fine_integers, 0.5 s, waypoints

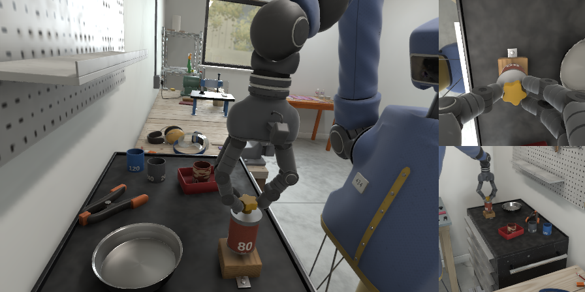R 557 174 152, 0 1 -100, 100 -9 0, 26, tips 0 -24 177, 15 23 179, -15 25 179. Camera 685 535 385, -16 -92 -36, -99 13 10
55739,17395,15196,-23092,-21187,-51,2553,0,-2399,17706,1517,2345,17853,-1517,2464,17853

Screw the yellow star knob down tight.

55799,17347,15147,-26386,-17004,-36,520,0,-482,16987,1517,876,17412,-1517,915,17443
